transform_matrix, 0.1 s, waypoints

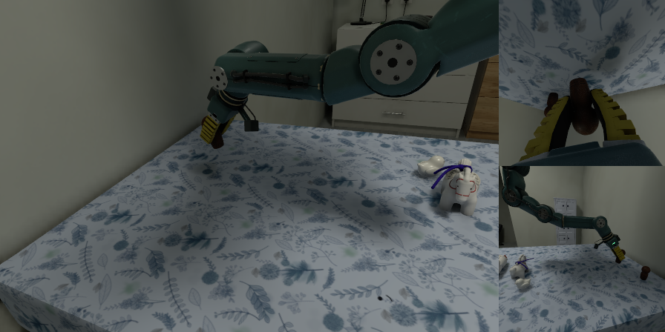R -200 -521 71, -21 -56 -80, 97 -21 -11, 30. Base. Camera 441 -131 378, -80 -37 -48, -39 92 -7
matrix: 0.111 0.971 -0.211 -0.200 0.797 -0.214 -0.564 -0.521 -0.593 -0.106 -0.798 0.071; gripper: 0.030
base: 0.000 0.000 0.000

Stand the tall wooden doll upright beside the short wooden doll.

matrix: 0.140 0.964 -0.225 -0.203 0.675 -0.259 -0.691 -0.578 -0.725 -0.055 -0.687 0.059; gripper: 0.024
base: 0.001 0.000 0.000
